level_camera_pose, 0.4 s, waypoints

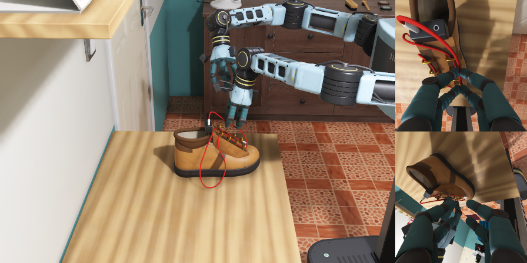R 90 656 1385, 11 81 -57, 62 40 68, 17, tips 18 -16 131, 19 17 131, -19 16 131, -19 -16 131. L 109 729 1274, -21 98 0, 0 0 100, 0, tips 18 3 132, 19 -8 132, -19 -6 132, -19 4 133. Base. Camera 875, 0 51 86, 100 0 0
R523664596511581443562540568017t500500500i500500500m500500500r500500500 L527682569479598500500500600000t500500500i500500500m500500500r500500500 B500500500

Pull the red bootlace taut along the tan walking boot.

R533673601524591466520530593017i500500499m500500499r500500499 L534676554480598500500500600000t500483490i500526485m500524486r500474484
